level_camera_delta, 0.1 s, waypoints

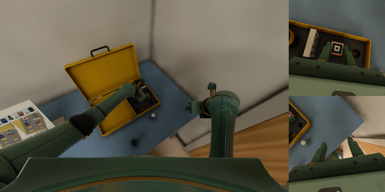R 252 491 255, 0 91 41, 100 -1 1, 59. L 17 637 440, 54 77 36, 55 1 -84, 33. Base. Head 0 56. Camera 676, 0 83 56, 100 0 0

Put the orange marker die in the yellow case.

R500500500 L500501500500500501510 B500500500 E499500
